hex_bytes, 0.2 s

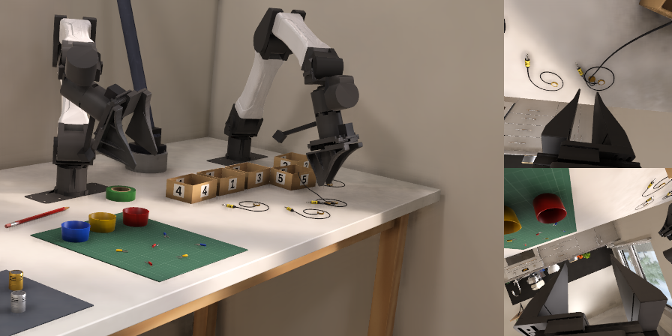R -179 346 1561, 85 43 -29, 40 -18 90, 75. L 198 416 1809, 28 94 -20, 63 -3 77, 27. Camera 471, 2 22 98, 100 -9 0

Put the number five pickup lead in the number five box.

8008008008008008000008308098258AE8149A5AF2
